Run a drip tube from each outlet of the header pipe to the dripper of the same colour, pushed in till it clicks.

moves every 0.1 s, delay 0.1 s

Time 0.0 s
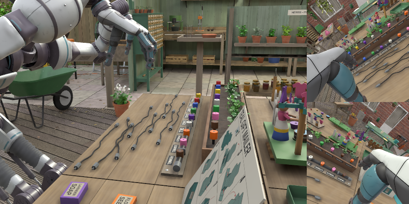C517 R484540493500600500597500474119t521486652i530630654m506630655e394530413 L483551647501600500403501526119t521514652i530370654m506370654e409562735

hold
Li499500500m500502500
Li497500500m500524498
Li494500500m500554482
Li493500499m502566454
Lm503547449
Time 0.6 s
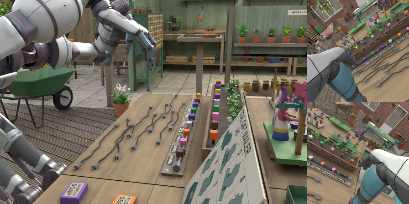C517 R484540493500600500597500474119t521486652i530630654m506630655e394530413 L483551647501600500403501526108t521514652i527370653m505399650e409562735

Lm502520464
hold
Lm500502492
Lm500500494
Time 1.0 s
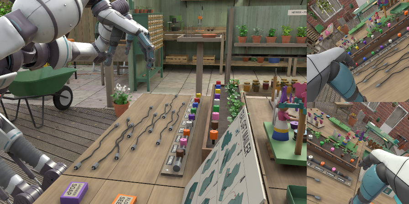C517 R484540493500600500597500474119t521486652i530630654m506630655e394530413 L483551647501600500403501526083t521514652i522374654m508446599e409562735

Ri499500500m500498500
Ri497500500m500476498
Ri494500500m501446482
Ri493500499m502434454
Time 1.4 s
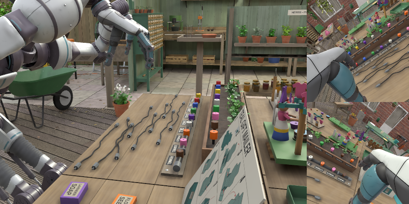C517 R484540493500600500597500474115t521486652i528629654m506614654e394530413 L483551647501600500403501526083t521514652i522374654m508446593e409562735

Rm502453449
Rm502480464
hold
Rm500498492
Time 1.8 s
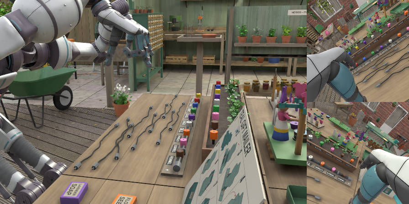C517 R484540493500600500597500474084t521486652i522626654m508555600e394530413 L483551647501600500403501526083t521514652i522374654m508446593e409562735

Rm500500494
B500501500
B499504500
B498507501
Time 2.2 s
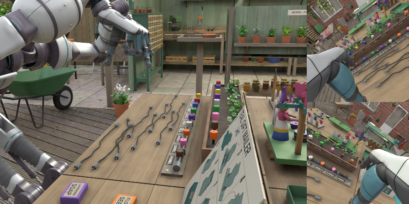C517 R484540493500600500597500474083t521486652i522625654m508554593e394530413 L483551647501600500403501526083t521514652i522374654m508446593e409562735

B497511501
B496515502
B495519502
B494522502
